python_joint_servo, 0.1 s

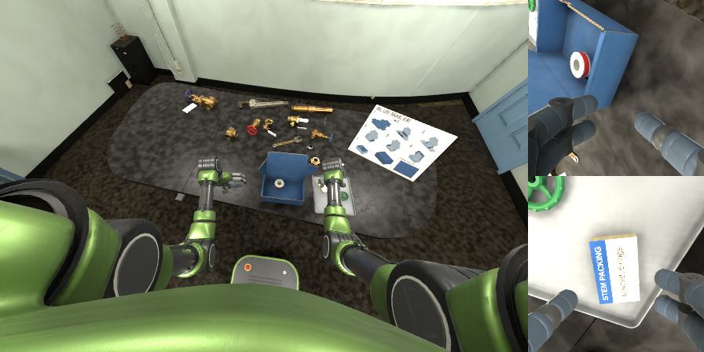R joints 2 14 75 -33 -65 -114, 606 -284 829, 7 5 -100, -54 84 0, 62, tips 0 -40 145, 12 39 147, -12 39 146. L joints 9 2 96 6 -96 -79, 513 180 877, 25 -68 -69, -24 65 -72, 30, tips 0 24 146, 12 -23 147, -12 -24 147. Torso joints 706. Base. Camera 100 8 1695, 50 6 -87, 13 -99 0
right.servo_j([0.029, 0.246, 1.315, -0.579, -1.132, -1.997])
right.gripper.move(0.062)
right.move_thumb(0.000, -0.040, 0.145)
right.move_index(0.012, 0.039, 0.147)
right.move_middle(-0.012, 0.039, 0.146)
left.servo_j([0.163, 0.038, 1.667, 0.104, -1.680, -1.371])
left.gripper.move(0.030)
left.move_thumb(0.000, 0.024, 0.146)
left.move_index(0.012, -0.023, 0.147)
left.move_middle(-0.012, -0.024, 0.147)
torso.move(0.706)
base.move(0.000, 0.000, 0.000)

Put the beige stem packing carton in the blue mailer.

right.servo_j([0.028, 0.249, 1.298, -0.583, -1.121, -1.987])
right.move_middle(-0.012, 0.038, 0.147)
